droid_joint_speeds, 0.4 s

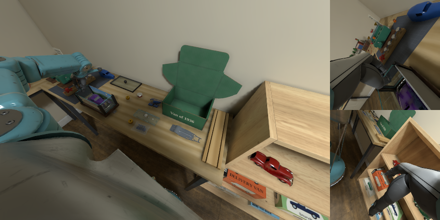R joints -43 27 60 127 89 -83 -59, 200 -440 861, 0 1 -100, 77 64 1, 96, tips 15 -12 123, 21 106 124, 4 106 125. L joints 88 91 -102 71 55 -75 81, 286 771 887, -26 1 -97, 7 -100 -3, 0, tips 15 -40 123, 21 -53 124, 4 -52 123. Torso joints 282. Base. Head 35 50. Camera 141 44 1332, 53 37 -77, 57 -82 0

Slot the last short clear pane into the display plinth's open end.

[0.00, 0.00, 0.00, 0.00, 0.00, 0.00, 0.00, 0.00, 0.000, 0.000, 0.000, 0.000, 0.000, 0.000, 0.000, 0.000, 0.000, -0.03, -0.02, -0.02, -0.02, 0.01, 0.03, 0.02, 1.00, -0.002, 0.008, 0.002, 0.003, -0.026, 0.013, -0.001, -0.018, 0.013, 0.000, 0.000, 0.000, 0.000, 0.00, 0.00]
